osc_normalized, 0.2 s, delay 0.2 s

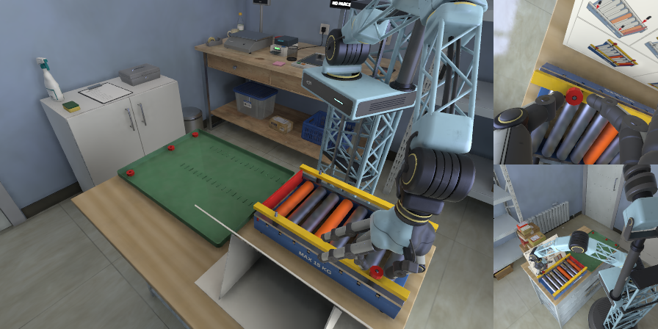R 441 693 138, 5 -4 -100, 76 -65 6, 34, tips 0 -30 175, 30 125 157, 0 27 178, -30 125 157. Base. Camera 860 931 715, -30 -74 -60, -93 38 0

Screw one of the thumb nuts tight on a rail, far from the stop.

[0.002, -0.006, -0.007, -0.016, 0.000, 0.573, 0.56, 0.000, 0.000, 0.000, 0.000, 0.000, 0.000, 0.000, 0.000, 0.000, 0.000, 0.000, 0.000, 0.000, 0.000, 0.000]
